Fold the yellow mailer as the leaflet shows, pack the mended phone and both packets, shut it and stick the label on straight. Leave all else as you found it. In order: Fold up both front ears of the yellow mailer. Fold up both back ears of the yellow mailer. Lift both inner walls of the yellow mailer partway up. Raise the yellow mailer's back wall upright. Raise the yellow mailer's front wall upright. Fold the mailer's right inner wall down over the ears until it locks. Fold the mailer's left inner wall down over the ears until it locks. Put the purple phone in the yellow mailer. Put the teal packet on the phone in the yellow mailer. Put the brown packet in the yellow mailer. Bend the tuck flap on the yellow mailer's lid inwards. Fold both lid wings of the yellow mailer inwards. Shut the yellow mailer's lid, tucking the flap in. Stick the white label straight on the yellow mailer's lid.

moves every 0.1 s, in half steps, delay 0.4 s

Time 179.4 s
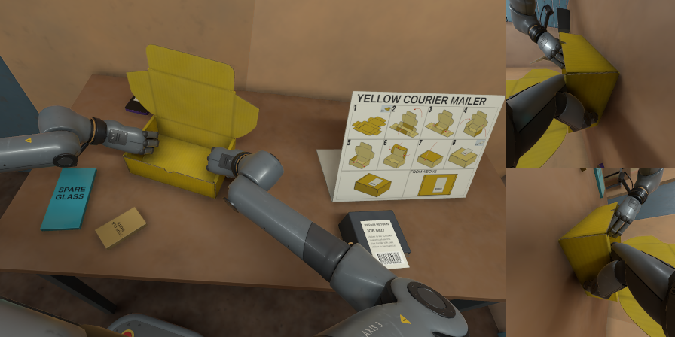C554 R501659364516579560403500526005t516537623i525559624m506558624r486559621e560593259 L443658380519570569404500527006t517464623i525442623m506442624r486442620e343602302

hold
hold
R499508506508504497500 L494518505497502500500
R498512507516506495500 L494508505484502505500
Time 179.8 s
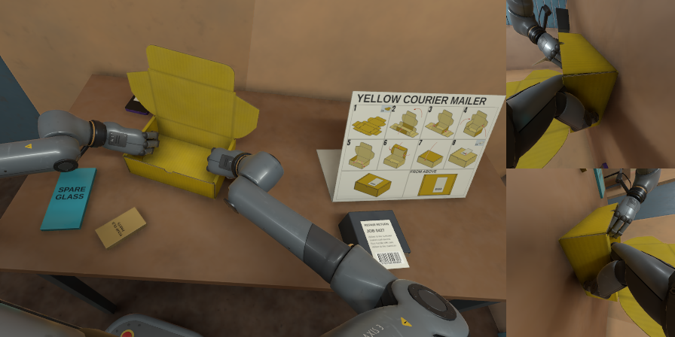C554 R501659364516579560403500526005t516537623i525559624m506558624r486559621e560594259 L443658380520567571404500527006t518464623i524442623m506442624r486442621e343603301

R498514504516504495500 L497502505481502505500
R501516502512502496500 L499500506482502504500t502490497i500504499
R501516502508500497500 L499502506488502501500r500501500
Rt502512496i500496499m500497500 Lm500504499
hold
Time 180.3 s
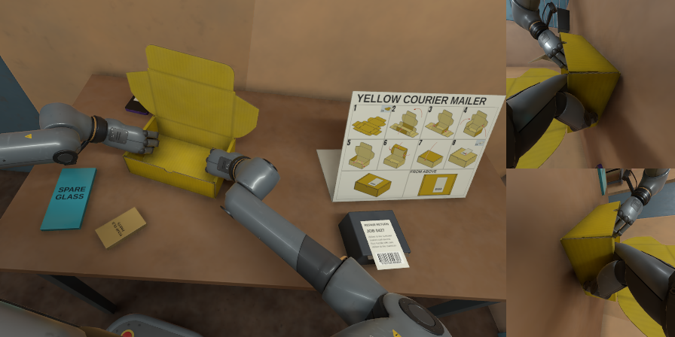C554 R501659364519574565404500528005t516537623i525558624m506558623r486559621e558599255 L442658380517575564404499527005t516463623i525441623m506442624r486442621e343600305

hold
R502524503515500496500
R504528502522500493500
R504532499519500492500t501512496
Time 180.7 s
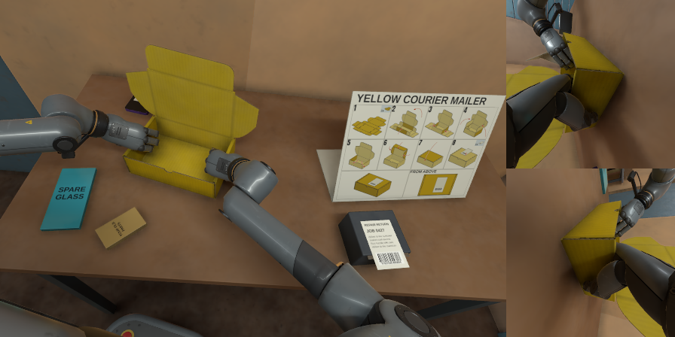C554 R501659364520572566404500529005t516536623i524558624m506558624r486559621e557601254 L442658380517579559404500529005t517463623i525442624m506442624r486441621e343595309

R504534499516498495500
hold
Rr500499500
hold
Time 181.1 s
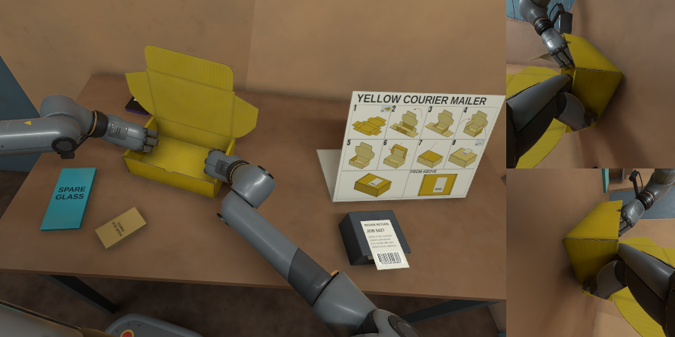C554 R500659365522568570404500529005t518535623i524557624m506558624r486558621e555604251 L442658379517579559404500529005t517463623i525441624m506442625r486441621e343595309

hold
R507524502500496500500t500507498i500498499m500499499 Lt501495499i500503499m500502499
R505514503487496506500t501500500i500499500m500499500r500501500 Lt501500500i500501500m500501500r500501500
R505506506485498507500t502499500i500501500m500501500 Lt500501500i500499500m500499500r500499500
R505500506485498507500t502498500i500502500m500502500r500502500 L501500504498498501500t500501500i500498500m500498500r500498500
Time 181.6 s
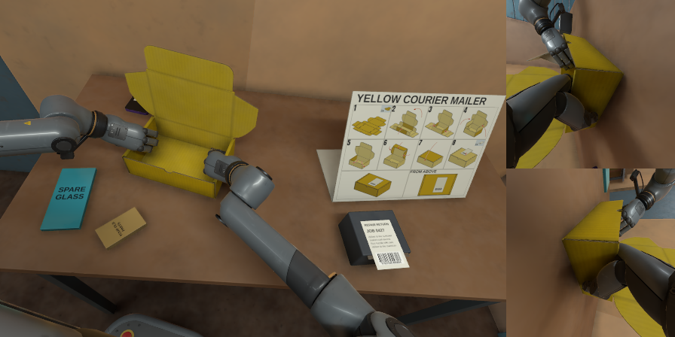C554 R500659364522568570404500530005t518535623i524557624m506557624r486558621e555605251 L442658379517579559404500529005t517463623i525441624m506442625r486441621e343595309

R504488505481498508500t500498500i500502500m500503500r500503500 L501488504490498503500t500502500i500497500m500497500r500497500
R500474503478498507500t500497500i500503500m500503500r500503500 L505476503479500506500t500503500i500497500m500497500r500497500
R497468502475498507500t500492500i501509500m500509500r499509500 L505470503473500508500t500509500i501491500m500491500r499491500
R498470504472500507500t500488500i501513501m500513500r499511500 L507468502472500507500t500512501i501489501m500488500r499489500
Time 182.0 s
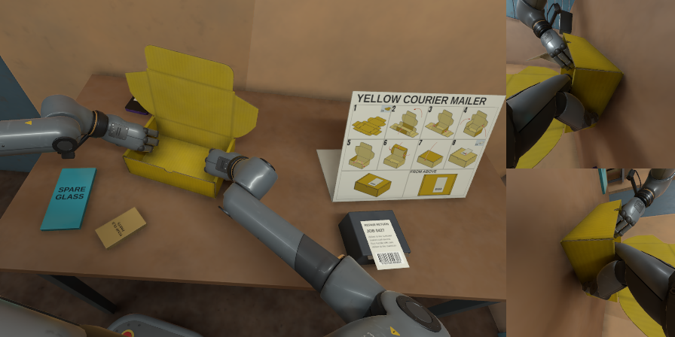C554 R500660364519576562404501529007t517534624i524558624m506558625r486558621e558598257 L442658380517579559404500529007t517465623i525441624m506441625r486441621e343595309

R498468504474500505500t499490500r499510500 L507466502472500507500t500511501m500491500r499491500
R495468504477500506500 L506468501475500507500
R497480502484500505500i500502500 L504480499485500504500t500503500r500498500
hold
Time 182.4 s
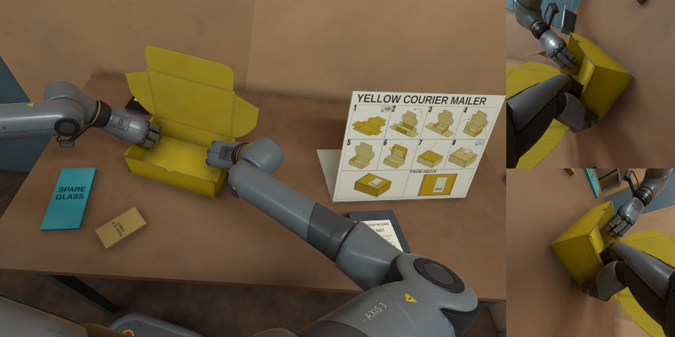C554 R500656365514587548404500528016t518530623i525562624m506563624r486563621e561585265 L442655380513587548404499528016t517469623i525436624m506436625r486436621e345590314

hold
hold
hold
hold
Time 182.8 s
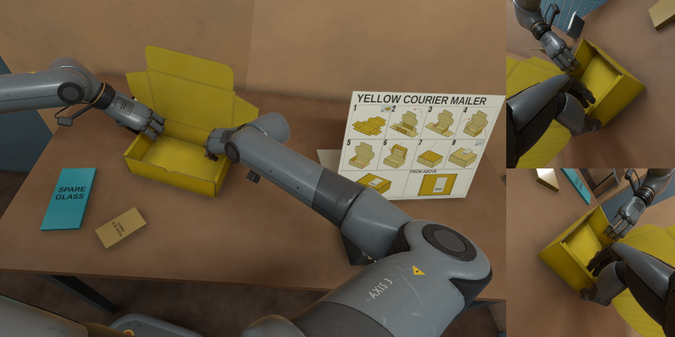C554 R500650365510594533404501529036t517520623i526573625m506573625r485573621e560578271 L443649380509594533404500528035t517479624i526427625m506427625r485427621e348587319

R499500498 L500502497
R499500496
hold
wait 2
R495466494497500502500 L495472494497500500500
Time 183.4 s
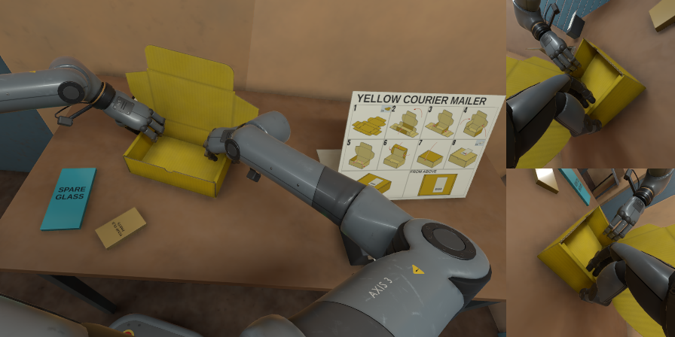C554 R500650365510594532404500528037t517520623i526573625m506574625r485573621e560578272 L443649380509594533404500528036t517479624i526427625m506427625r485426621e348587319

R492434483491500502500 L484446490494500502500
R495436471481500505500 L457440501490494503500e473454495
R502458463467498510500 L431450516485486504500
R510474464460496511500 L417464530484480505500
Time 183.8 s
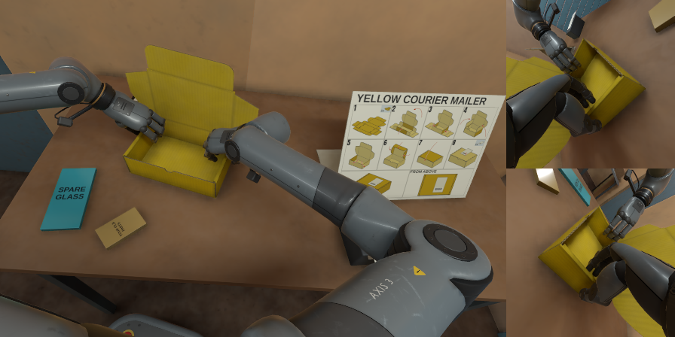C554 R500650365510594532404500528037t517520623i526573625m506574625r485573621e560578271 L443649380509594533404500528036t517479624i526427625m506427625r485426621e348587319

R516484469460496511500 L410478538484478505500
R511490481475498507500 L405484541482478504500
L407484543481478502500
R500500497497500500500 L407486547480478500500
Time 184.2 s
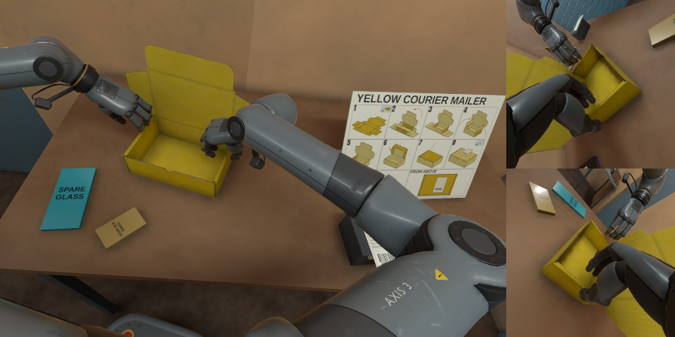C554 R499638359505598519404500528037t517520623i526573625m506574625r485573621e562571270 L434637380506596526403499523036t517479624i526427625m506427625r485426621e343578318

R500502500 L411492552480480500500
L424494549483482498500
L443494540488484497500e514496517
L469496522
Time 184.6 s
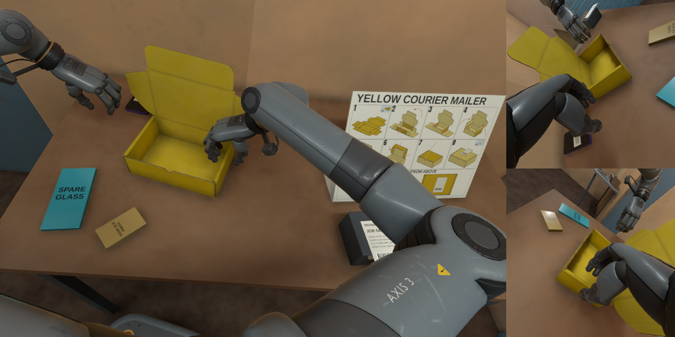C554 R501636354500600500404500526037t517520623i526573625m506574625r485573621e562570272 L414633389500599514400499506036t517479624i526427625m506427625r485426621e339573315

L489498506498498501500
hold
hold
R500500500 B501500499
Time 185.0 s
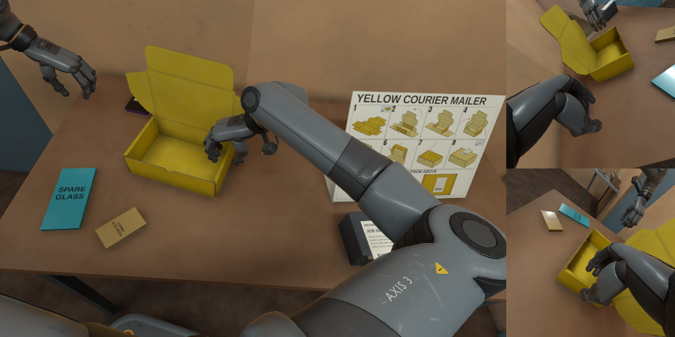C554 R501636354500600500404500526037t517520623i526573625m506574625r485573621e562570272 L397631399500600500400500492036t517479624i526427625m506427625r485426621e341573317

B507500489
B517500472
R505502503 L505502503 B526499454
R509506505 L511504507 B530498447
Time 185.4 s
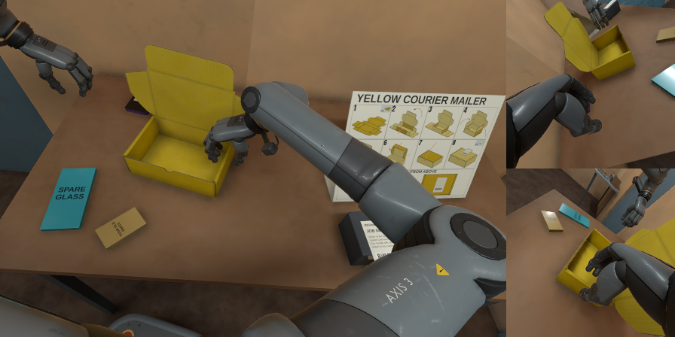C554 R501636354500600500404500526037t517520623i526573625m506574625r485573621e562570272 L396631399500600500400500491036t517479624i526427625m506427625r485426621e342573318

B527499453
B519499470
hold
R488492495 L487494494
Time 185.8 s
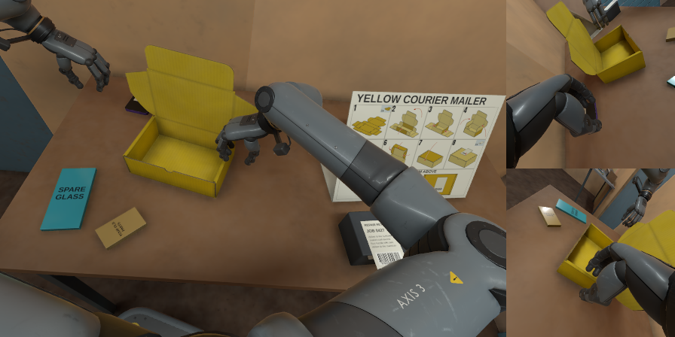C554 R511635355501600500406501533037t517520623i526573625m506574625r485573621e566570269 L409631408500600500400500498036t517479624i526427625m506427625r485426621e350573331

hold
hold
hold
hold
